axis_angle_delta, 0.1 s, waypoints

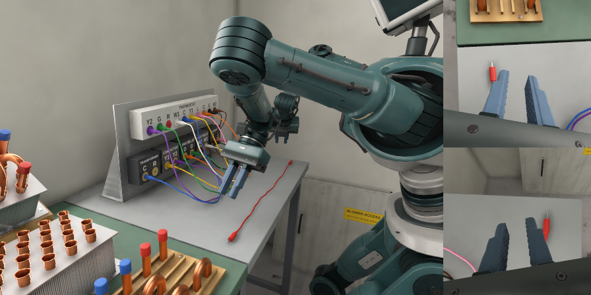R 388 -262 953, 17 -60 -79, -96 -28 1, 22. L 375 254 952, 17 60 -78, 96 -29 0, 22. Base. Camera 118 815 1253, 42 -86 -30, -89 -45 2

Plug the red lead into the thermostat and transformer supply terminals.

right position: -3.4 -1.1 -4.5; rotation: 0.07 0.03 -1.00 13.9
left position: -2.7 2.0 -4.5; rotation: -0.09 0.02 1.00 14.0
base: 0.0 0.0 0.0
